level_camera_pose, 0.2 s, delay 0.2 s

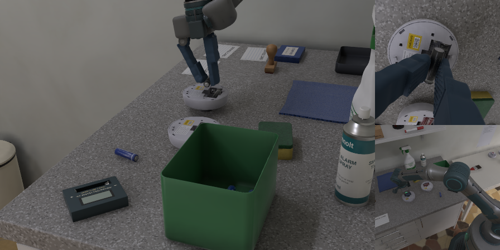R 42 369 946, 15 98 -16, 93 -19 -30, 12. Camera 443, -1 45 89, 100 3 0
R510592487515598484593481470012

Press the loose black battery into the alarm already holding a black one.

R510596487516597484594480471008
